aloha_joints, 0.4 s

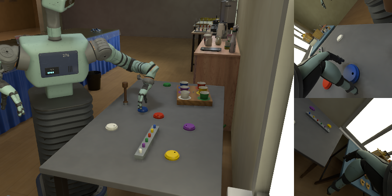R joints 56 72 -22 116 107 -91 43, 511 -237 214, 0 0 -100, 82 57 0, 81, tips 13 -10 103, 18 89 104, 3 90 105. L joints -28 51 34 129 113 -86 -19, 277 394 36, 0 0 -100, -67 74 0, 78, tips 12 7 104, 20 -83 106, 6 -85 105. Torso joints 187. Base. Camera 1475 -205 575, -83 43 -35, 46 89 0
[-0.497, 0.883, 0.588, 2.257, 1.971, -1.493, -0.337, 0.97, 0.012, 0.007, 0.104, 0.020, -0.083, 0.106, 0.006, -0.085, 0.105, 0.976, 1.262, -0.387, 2.017, 1.867, -1.589, 0.751, 1.00, 0.013, -0.010, 0.103, 0.018, 0.089, 0.104, 0.003, 0.090, 0.105, 0.187, 0.000, 0.000, 0.000]

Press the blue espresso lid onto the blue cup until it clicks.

[-0.489, 0.876, 0.572, 2.252, 1.957, -1.488, -0.342, 0.94, 0.013, 0.004, 0.104, 0.020, -0.084, 0.105, 0.006, -0.083, 0.105, 0.977, 1.261, -0.388, 2.016, 1.867, -1.589, 0.751, 1.00, 0.013, -0.010, 0.103, 0.018, 0.089, 0.104, 0.003, 0.090, 0.105, 0.187, 0.000, 0.000, 0.000]
